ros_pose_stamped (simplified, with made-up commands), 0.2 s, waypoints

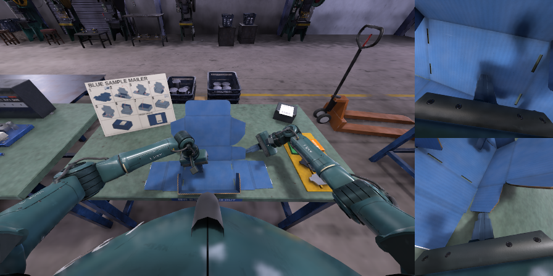R 552 -207 36, 11 72 -68, 67 45 59, 0. L 454 31 15, 1 -26 -96, 0 96 -26, 0. Base. Head 0 46. Camera 108 0 585, 70 0 -72, 0 -100 0
right_pose: {position: {x: 0.5516, y: -0.2068, z: 0.0362}, orientation: {x: -0.351, y: -0.847, z: -0.387, w: 0.096}}
right_gripper: {position: 0.0000}
left_pose: {position: {x: 0.4539, y: 0.0310, z: 0.0152}, orientation: {x: 0.002, y: 0.991, z: -0.133, w: 0.006}}
left_gripper: {position: 0.0000}
base: {forward: 0.0000, left: 0.0000, turn_left: 0.000}
head: {pan: 0.001, tilt: 0.802}

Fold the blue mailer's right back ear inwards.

right_pose: {position: {x: 0.5494, y: -0.1910, z: 0.0336}, orientation: {x: -0.335, y: -0.858, z: -0.383, w: 0.074}}
left_pose: {position: {x: 0.4535, y: 0.0307, z: 0.0023}, orientation: {x: 0.001, y: 0.991, z: -0.132, w: 0.005}}
